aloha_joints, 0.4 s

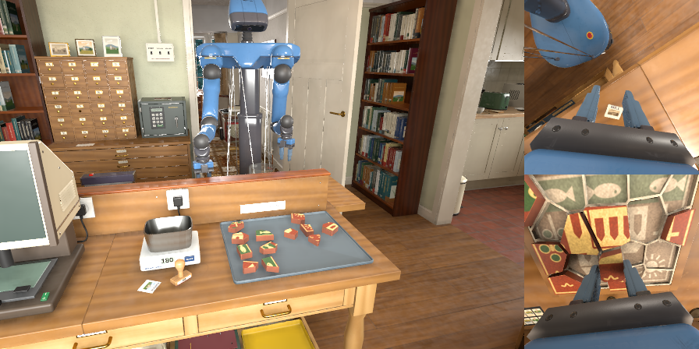R joints -5 36 57 0 -93 -18, 639 -167 58, 0 0 -100, -39 92 0, 42. L joints 10 -24 137 0 -113 -39, 270 248 94, 0 0 -100, 49 87 0, 42. Torso joints 691. Base. Camera 2102 198 642, -94 -5 -34, -5 100 0
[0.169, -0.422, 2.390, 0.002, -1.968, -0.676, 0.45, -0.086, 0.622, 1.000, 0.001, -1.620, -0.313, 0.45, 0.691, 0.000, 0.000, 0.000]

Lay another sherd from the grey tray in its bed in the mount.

[0.170, -0.423, 2.391, 0.002, -1.967, -0.676, 0.45, -0.086, 0.628, 0.935, 0.001, -1.561, -0.314, 0.35, 0.691, 0.000, 0.000, 0.000]
